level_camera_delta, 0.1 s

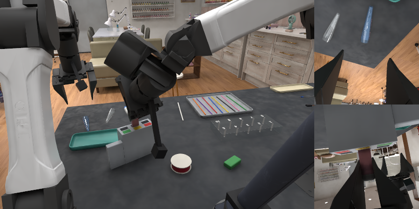R -63 251 446, -43 57 70, -84 1 -53, 18. L -260 261 598, -10 95 30, -93 2 -36, 75. Camera 367, -1 43 90, 100 3 0

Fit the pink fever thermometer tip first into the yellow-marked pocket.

R501510500500500500496 L500500500500500500500
